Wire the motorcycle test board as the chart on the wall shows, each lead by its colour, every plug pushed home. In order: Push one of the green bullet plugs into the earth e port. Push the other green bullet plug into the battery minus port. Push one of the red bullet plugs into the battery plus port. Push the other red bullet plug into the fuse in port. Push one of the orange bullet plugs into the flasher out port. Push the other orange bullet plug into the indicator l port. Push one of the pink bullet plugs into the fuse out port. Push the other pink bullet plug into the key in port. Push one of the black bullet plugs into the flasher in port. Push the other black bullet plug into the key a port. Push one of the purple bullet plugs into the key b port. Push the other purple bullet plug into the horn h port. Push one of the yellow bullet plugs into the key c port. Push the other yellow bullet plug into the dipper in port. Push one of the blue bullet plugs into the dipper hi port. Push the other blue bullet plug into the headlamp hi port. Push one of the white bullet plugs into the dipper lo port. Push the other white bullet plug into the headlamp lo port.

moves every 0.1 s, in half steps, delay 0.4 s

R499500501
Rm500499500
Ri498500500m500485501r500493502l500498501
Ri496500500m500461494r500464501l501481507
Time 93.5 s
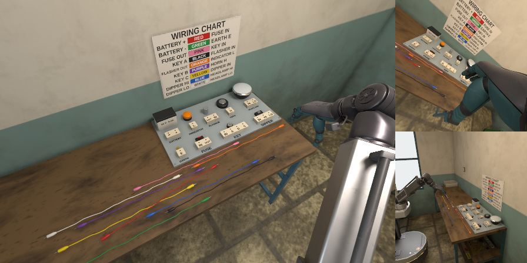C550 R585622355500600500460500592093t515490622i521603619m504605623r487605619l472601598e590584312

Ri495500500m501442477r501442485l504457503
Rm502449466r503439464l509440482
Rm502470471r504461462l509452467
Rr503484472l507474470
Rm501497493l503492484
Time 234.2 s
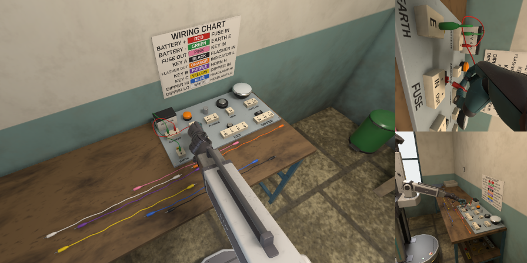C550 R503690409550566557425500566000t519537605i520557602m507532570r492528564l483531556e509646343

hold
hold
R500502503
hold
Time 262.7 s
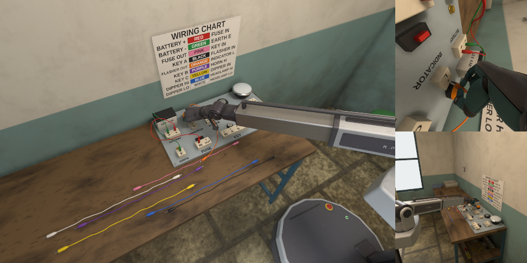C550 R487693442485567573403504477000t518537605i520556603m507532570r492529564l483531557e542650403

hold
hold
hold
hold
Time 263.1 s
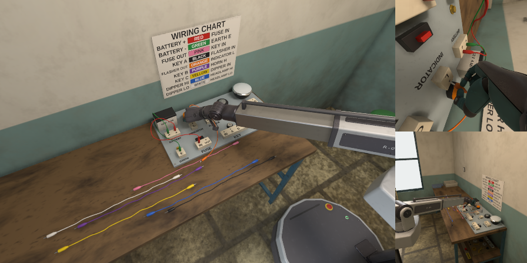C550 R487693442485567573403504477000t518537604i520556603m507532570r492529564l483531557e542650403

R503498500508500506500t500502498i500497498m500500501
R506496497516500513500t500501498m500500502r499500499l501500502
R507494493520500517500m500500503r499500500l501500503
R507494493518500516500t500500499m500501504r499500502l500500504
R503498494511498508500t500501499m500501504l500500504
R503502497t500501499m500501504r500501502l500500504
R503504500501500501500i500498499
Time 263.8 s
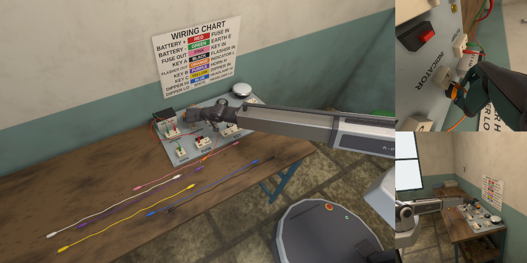C550 R487693442484564575403502477000t518537604i520556603m507532570r492529564l483531557e544652401

R501504501m500500502r500500501l501500503
R501504499510502501500m500500502
R503504497520502503500
R503502494524500504500t500502499i501496498m499500500r500500498
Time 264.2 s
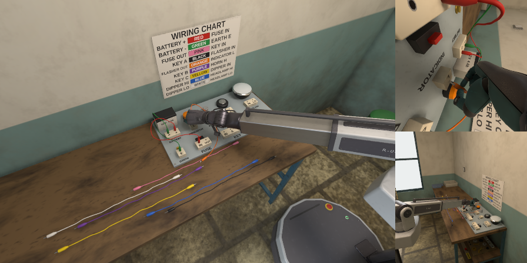C550 R488692441478554581403496476000t518537604i519556603m507533575r492529568l483531560e547656398

R504500493528500506500m500500498r500500497l501500499
R503500492524500504500t500503498i501496497m500500497r500500496l501500498
R500498492514500503500i501495497m500499496l501500498
R501498493506500500500m500499496r500500496l501500498
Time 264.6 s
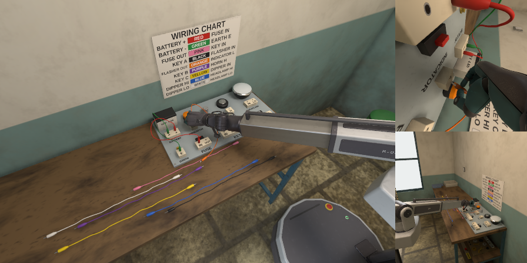C550 R488693440478547585403497477000t518537604i519556603m507533577r492529570l483531562e547660395

R503498494501500499500t500502498i500497498
R504498496t500500499i500498499m500500501r499500499l501501501
Rm500501503r499500501l500501503
Rm500501504r499500502l500501504
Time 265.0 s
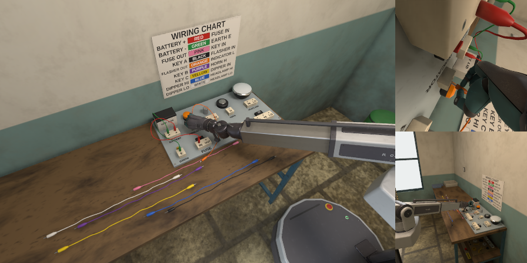C550 R488692438477533592403498477000t518537605i520556603m507533575r492529567l483531560e548665391

Rt500501499m500501504r500500502
hold
R501496504496500499500
R501490507487500496500
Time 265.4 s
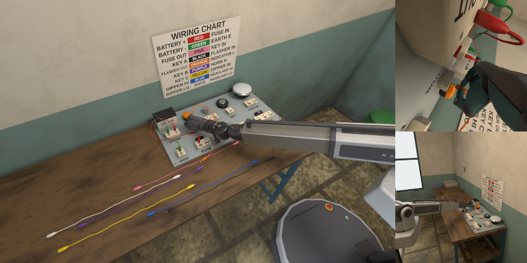C550 R489692437477532592403499476000t518536604i519556603m507533574r492529567l483531559e549665389

R499486510480500494500l501500502
R497490511475500494500
R499494510472500494500
R499496510473500493500
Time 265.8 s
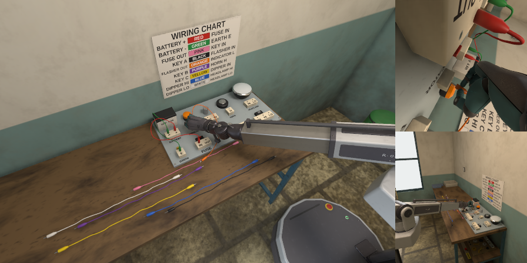C550 R489692437478534592403499477000t518536604i519556603m507533577r492529569l483531562e549664390

R500498511473500493500
R499498513472500494500
R499498507480498497500
R500500503490498499500
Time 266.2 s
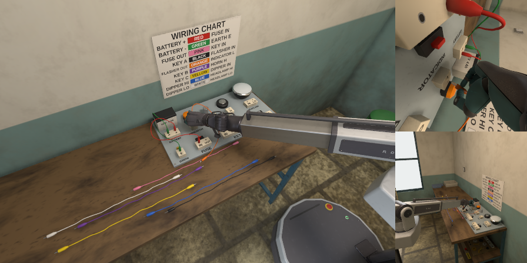C550 R489690439479550584403499477000t518536604i519556603m507533577r492529570l483531563e547656395

R501498501
hold
hold
hold
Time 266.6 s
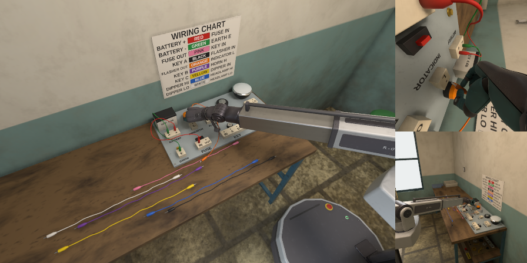C550 R488691440481564574403499477000t518536604i519556603m507533577r492529570l483531563e546650401

R500500500499488499500
R500500500500474497500
R499500501500468497500
R497498500501472499500
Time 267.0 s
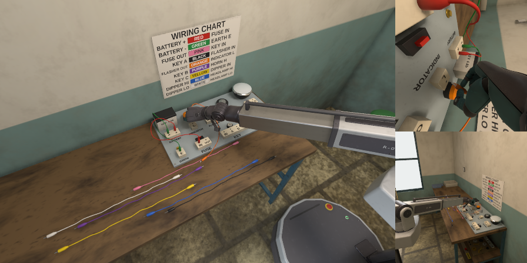C550 R488691440481565573403499476000t518536604i519556603m507533577r492529570l483531563e546650402

R500498500500480500500t500502499i501497498m500500499r500500498l501500500
Rt500501499
Ri500498499
Rm500500501r499500499l500500501
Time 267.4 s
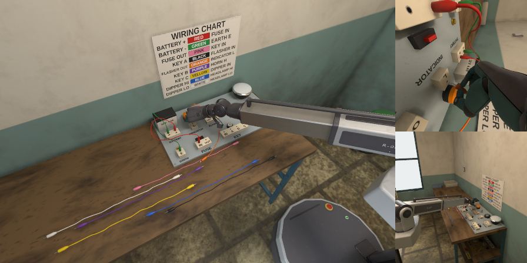C550 R487691440470566569409500460000t518536604i519556603m507533577r492529570l483531563e548650406

hold
hold
hold
R496508507500500497500
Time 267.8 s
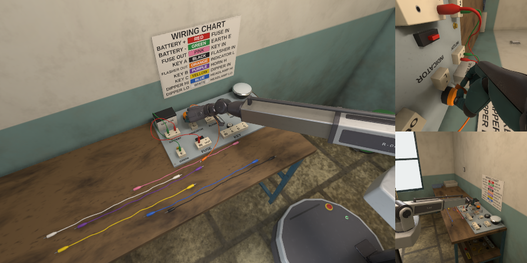C550 R487691440466566567411500454000t518536604i519556603m507533577r492529570l483531562e549649409

R492516511
R493516510500500497500
R499510504
R501506501
hold
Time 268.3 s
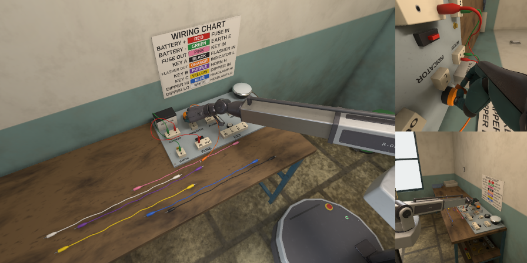C550 R487691440466566567411501454000t518536604i519556603m507533578r492529570l482531562e548650409

hold
hold
hold
R506494494511498506500
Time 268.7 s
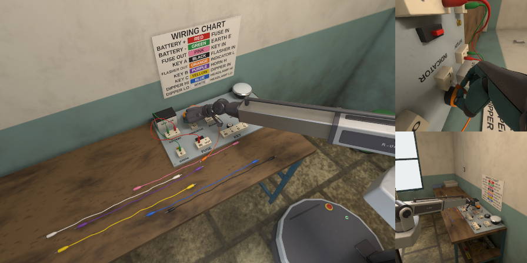C550 R486694441467566567411502454000t518536604i519556603m507533578r492529570l482531562e547652410

R508490489521498513500
R508494491516500510500
R506500497507500504500
R503504500
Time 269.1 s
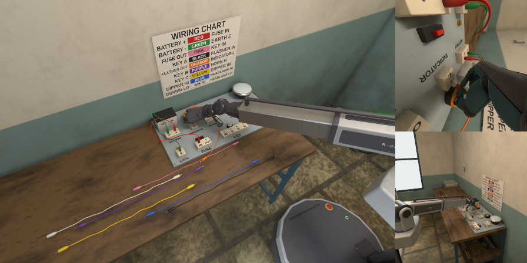C550 R486694441467566567411502454000t518536604i519556603m507533578r492529570l482531562e547652410

R501504501
R501502499506500503500
R504500496511500506500
R506500494508500506500
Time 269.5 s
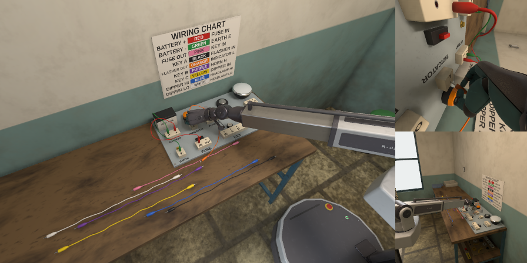C550 R487693439463557573411502454000t518536604i519556603m507533578r492529570l482531562e550655406

R507500496
R504498496
R504498496
R506500494499500501500
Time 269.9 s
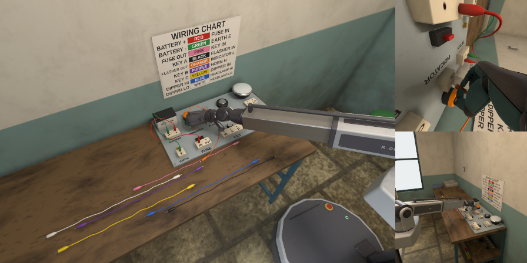C550 R487693439461553576412502453000t518536604i519556603m507533578r492529570l482531562e551657404

R506500494
hold
hold
hold
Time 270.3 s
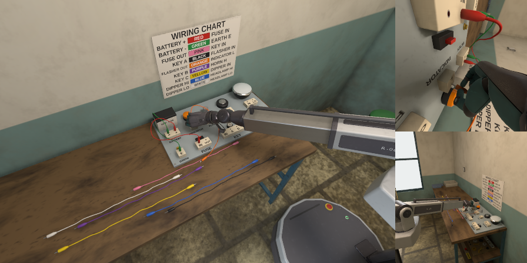C550 R488693437461551576411502454000t518536604i519556603m507533578r492529570l482531562e552657402

hold
R500500500503500500500t500503498i501495497
R499500499506500497500t499505497i501494496m500500497r500500497l501500499
Rt500505497m500499496r500499496l501500497
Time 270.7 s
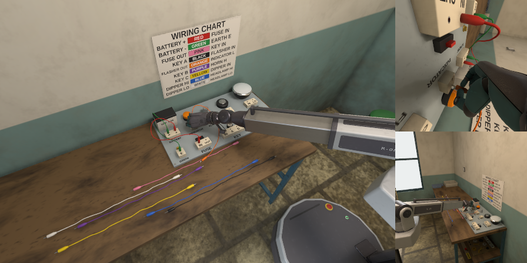C550 R488693437461552576411501454000t518536604i519556603m507533578r492529570l482531562e553657402

Rt500506497i501493496m500499496l501500497
Rm500499496r500500496l501500497
Rm500500496r500500497
R501500501
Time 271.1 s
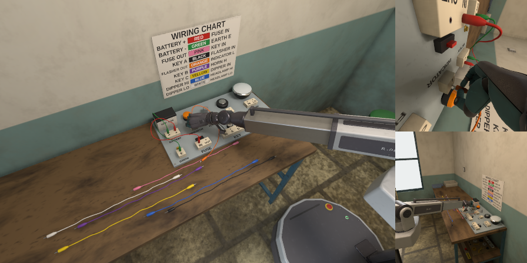C550 R488693436461550577411503454000t517536605i519556603m507533576r492529569l482531561e552657401

R503502503t501506496r500500497l501500499
R501502501
R501504501
Rt501508495i502492495
R501506501t501509494i502491494
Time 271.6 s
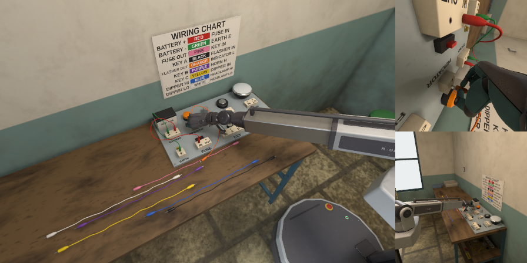C550 R488693436461550577411503454000t517536605i519556603m507533571r492529565l483531558e552657401

R501508501t501511494i502490493
R500508503t502511493i501488492
R501506504t503513492i502487490
hold
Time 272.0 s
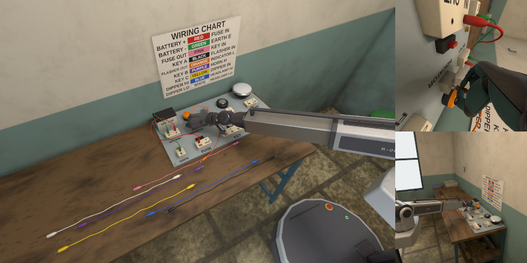C550 R488694436461550577411503454000t517537605i519556603m507533570r492528564l483531556e552658401

hold
Ri503487490
hold
R499500501
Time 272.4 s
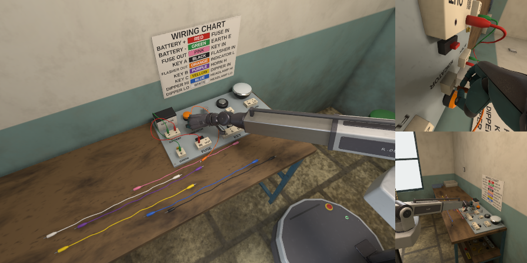C550 R488695436461550577411503454000t516537605i520556603m507533570r492528564l483531556e552659401

R497494503494500497500
R497488506489500494500
R496486510479502490500
R496492513473502487500t502512493i503489492m500500499
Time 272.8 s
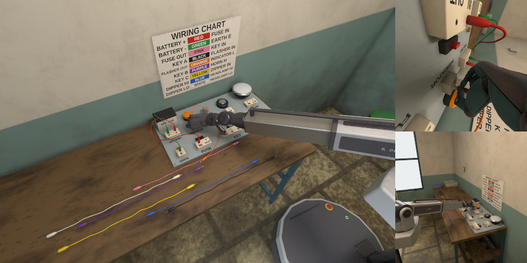C550 R488695436461550577411503454000t517537605i519556603m507533570r492528564l483531556e552659401

R497494514476502487500t501507496i501492495
R499496510480500489500t501506497i502493496
R499498507486500494500
R499498504492500497500
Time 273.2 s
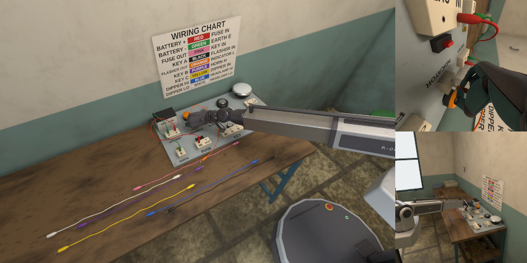C550 R488694437463556574412503453000t517537605i520556603m507533570r492528564l483531556e550654404

Rt501506496
hold
hold
hold
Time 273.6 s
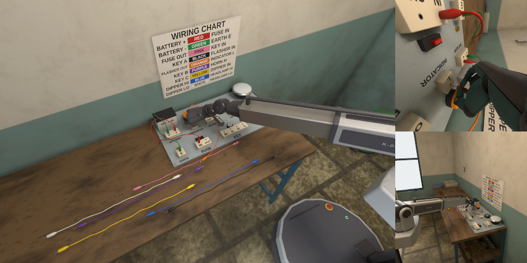C550 R487693438469571564411503454000t518537605i521556603m507533570r492528564l483531556e547649410

hold
R501490501
R501478501
R504468501
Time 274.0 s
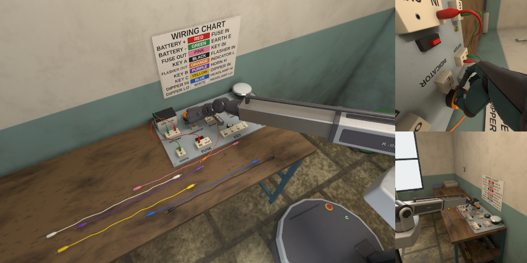C550 R487693438470572562411503454000t518536605i522555603m507533570r492528564l483531556e547649410

R511460500499500499500
R531444494492500494500
R554428489484500493500
R576426483482502490500t501508495i499494496
R595432479482502490500t502509494i500493495
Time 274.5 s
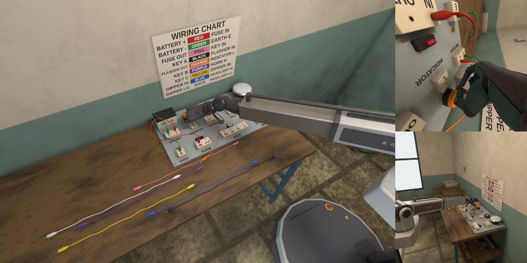C550 R487690438470572562411503454000t518536605i522555603m507533570r492528564l483531556e547645410

R609450476483500492500t502511493i500492494
R617468473487500493500t501512492i500491494
R622486471493500496500t502514490i498490493
R623496470t503515489
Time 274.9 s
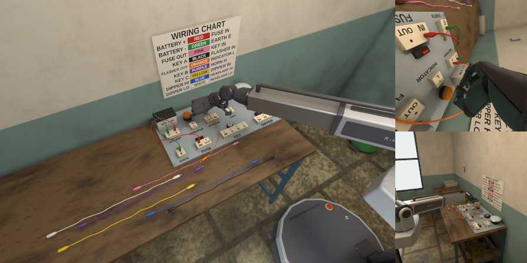C550 R498676435474579556411503454000t518536605i521555603m507533570r492528564l483531556e555631410

R623500470496500499500
R623502470494498497500t502516488i501492496
R624502471493492496500t500513492i501492496
R620502473492486494500
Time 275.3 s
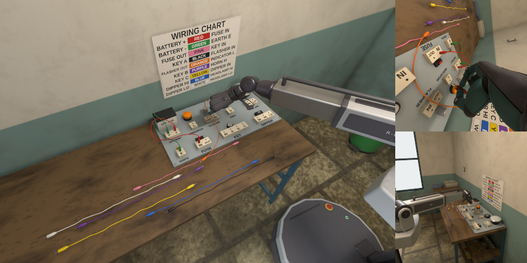C550 R522669429477584549412503453000t518536606i521554601m507533570r492528564l483531556e577622406

R576502483494488494500
R528502494t501514491i501491494
Ri502491494
hold
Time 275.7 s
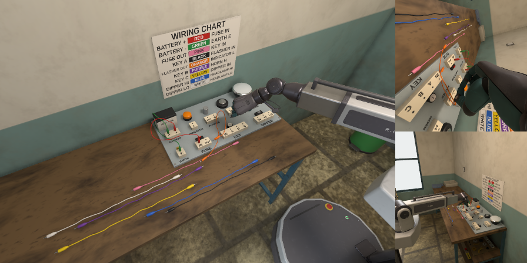C550 R548669421476586545413502451000t519541603i521550599m507533570r492528564l483531556e601621400

R501500501500500500500t501508494i501496497m500499498r500500497l500500498
Rt500502498i500501500l500500497
Rt500501498i500502500m500500501r499500499l501500501
Rm500501505r499501503l501500505
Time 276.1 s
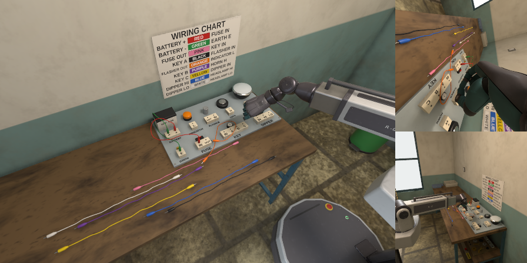C550 R557669418476587542416503446000t518541604i521550600m507533570r492528564l483531556e610621399

R500500503497504500500t500501498i500501500m500500503r499500502l501500503
R496498501496518499500t500497500i500505502m500500503r500500503l500501508
R489498500493532496500t500492501i499511504m499502509r500502509l500500506
R483500497490542496500t499490501i498513504m499504511r500501508l500501511
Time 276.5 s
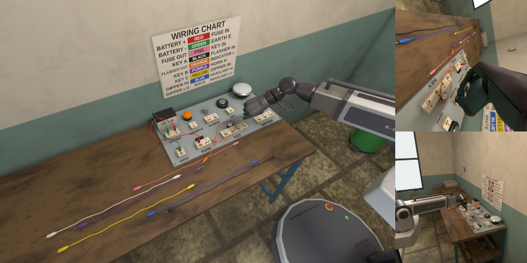C550 R557669418476587542416503446000t518541604i520552601m507532568r492528562l483531554e610621399

R480500497486550497500t500492501i498509502m499504510l500501505
R482500496486552497500t500496500i499504501m500502508r499501503l500501503
R482500496487552499500i499501500m500501503r499501503l500501502
R482498496487554501500m500500502
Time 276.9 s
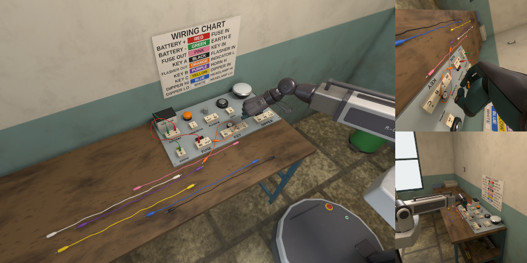C550 R556669418483589542410503457000t517538604i520557602m507532574r492529568l482531561e608620396

R482500496486554503500m500500501r500501503l500501502
R479502496484554504500l500501502
R477504494484552504500t500501500
R477506494486552506500l500500502
